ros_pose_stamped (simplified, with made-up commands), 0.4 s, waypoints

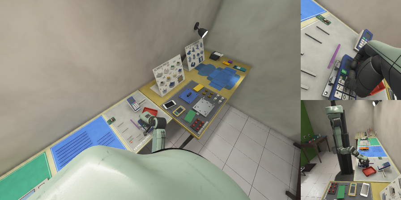R 336 320 35, 3 9 -100, 22 97 10, 0, tips 22 43 125, 24 73 131, 8 52 89, -13 48 79. Base. Head 40 52. Camera 84 45 806, 48 40 -78, 64 -76 0
pose: {position: {x: 0.3364, y: 0.3196, z: 0.0354}, orientation: {x: 0.113, y: 0.992, z: 0.048, w: 0.009}}
gripper: {position: 0.0000}
thumb: {thumb_x: 0.0219, thumb_y: 0.0433, thumb_z: 0.1245}
index: {index_x: 0.0238, index_y: 0.0728, index_z: 0.1312}
middle: {middle_x: 0.0080, middle_y: 0.0518, middle_z: 0.0887}
ring: {ring_x: -0.0135, ring_y: 0.0484, ring_z: 0.0789}
base: {forward: 0.0000, left: 0.0000, turn_left: 0.000}
head: {pan: 0.701, tilt: 0.901}

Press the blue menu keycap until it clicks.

pose: {position: {x: 0.3498, y: 0.3030, z: 0.0596}, orientation: {x: 0.112, y: 0.992, z: 0.055, w: 0.007}}
gripper: {position: 0.0091}
thumb: {thumb_x: 0.0227, thumb_y: 0.0338, thumb_z: 0.1354}
index: {index_x: 0.0235, index_y: 0.0726, index_z: 0.1310}
middle: {middle_x: 0.0080, middle_y: 0.0520, middle_z: 0.0890}
ring: {ring_x: -0.0134, ring_y: 0.0484, ring_z: 0.0790}
base: {forward: 0.0002, left: 0.0000, turn_left: 0.000}
